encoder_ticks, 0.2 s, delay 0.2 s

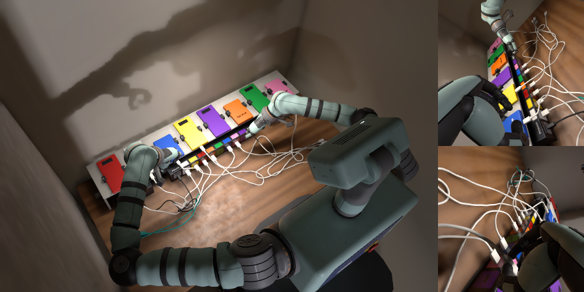R joints 42 45 -45 90 99 -64 -47, 500 -142 896, 30 2 -95, -5 100 1, 2, tips 14 29 90, 15 50 92, 6 38 53. L joints 48 67 -38 103 120 -77 -17, 473 228 1042, 9 2 -100, -26 97 0, 9, tips 15 -24 90, 14 -55 92, 5 -36 62. Torso joints 317. Base. Camera -86 446 2074, 44 -32 -84, -56 -83 2
2529,2563,1535,3072,3177,1318,1513,2,14,29,90,15,50,92,6,38,53,2598,2811,1619,3220,3409,1168,1850,9,15,-24,90,14,-55,92,5,-36,62,317,0,0,2048

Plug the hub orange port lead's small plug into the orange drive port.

2529,2559,1534,3069,3144,1336,1540,0,15,35,87,16,44,89,6,38,52,2598,2811,1619,3220,3409,1168,1850,9,15,-23,91,14,-55,92,5,-36,63,317,0,0,2048
